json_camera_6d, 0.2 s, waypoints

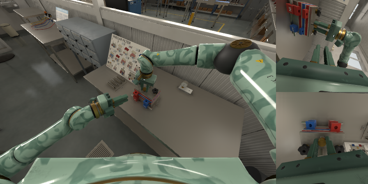R 43 -18 592, 0 62 79, -90 -34 26, 23. L -64 31 457, 81 -33 49, 9 -75 -66, 13. Base. Head 0 52. Camera 592, 0 -61 -79
{"right": {"position": [0.043, -0.018, 0.592], "rotation": [-0.427, 0.710, -0.559, -0.904, -0.338, 0.262], "gripper": 0.023}, "left": {"position": [-0.064, 0.031, 0.457], "rotation": [-0.581, -0.579, 0.571, 0.093, -0.745, -0.660], "gripper": 0.013}, "base": [0.000, 0.000, 0.000], "head": [-0.001, 0.909]}

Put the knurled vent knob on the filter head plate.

{"right": {"position": [0.043, -0.018, 0.592], "rotation": [-0.974, 0.176, -0.141, -0.226, -0.767, 0.600], "gripper": 0.000}, "left": {"position": [-0.063, 0.031, 0.458], "rotation": [-0.582, -0.579, 0.571, 0.094, -0.745, -0.660], "gripper": 0.013}, "base": [0.000, 0.000, 0.000], "head": [-0.001, 0.909]}
